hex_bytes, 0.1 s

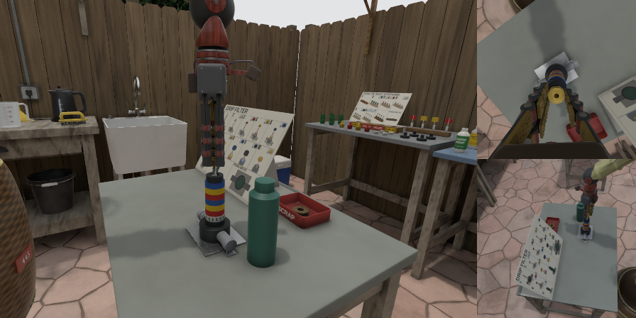R -49 139 521, 0 100 0, -2 0 100, 27. Base. Camera 338, 1 27 96, 100 -2 0

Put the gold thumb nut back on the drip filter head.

80280481A800800800FFF800800800
